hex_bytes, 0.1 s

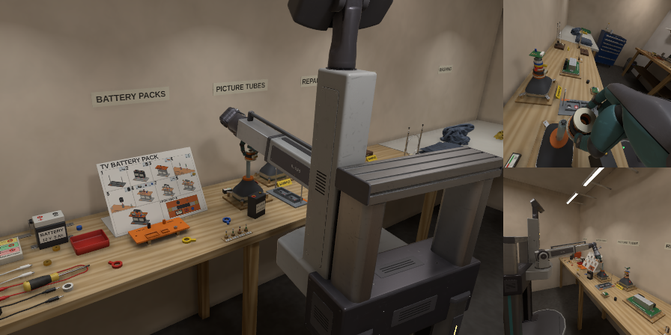R 10 548 1638, -7 94 33, 98 0 21, 19, tips 14 18 122, 21 73 123, 7 33 70, -8 29 64, -17 31 57. Base. Camera 1603, 1 35 94, 100 -2 0

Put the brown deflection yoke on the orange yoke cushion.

8588008297D47E1854F2B800800800800800800800800800800800800800800800800800800
